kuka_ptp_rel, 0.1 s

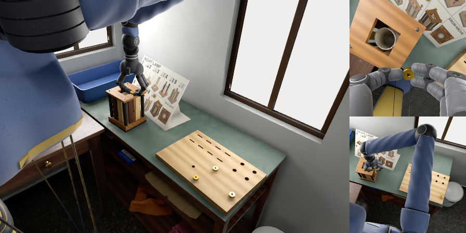R joints 98 7 -121 105 -59 0 -106, 637 91 989, -1 0 -100, 36 -93 -1, 15, tips 0 -21 159, 15 16 160, -15 17 160. Torso joints 911. Camera -178 -670 1611, 70 44 -56, 56 -83 5

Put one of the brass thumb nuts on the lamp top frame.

PTP_REL {A1 0.63, A2 -2.78, A3 0.09, A4 -1.61, A5 0.52, A6 1.43, A7 -7.22}
GRIP(0.2)
